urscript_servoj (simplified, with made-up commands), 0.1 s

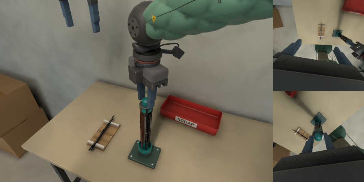R joints 138 18 -121 113 -49 65 95, 599 60 1026, 0 0 -100, -38 -92 0, 35. L joints 146 54 -118 110 125 -98 50, 617 304 1196, 0 0 -100, 0 -100 0, 110. Torso joints 488. Camera 295 -122 1322, 65 46 -60, 57 -82 -2
right: servoj([2.4171, 0.3122, -2.1114, 1.9734, -0.8516, 1.1432, 1.6662])
right: rq_move(173)
left: servoj([2.5483, 0.9455, -2.0599, 1.9200, 2.1831, -1.7145, 0.8810])
left: rq_move(0)
set_torso([0.488])

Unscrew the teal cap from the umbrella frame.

right: servoj([2.4928, 0.2639, -2.1961, 1.9719, -0.7658, 1.0774, 2.0567])
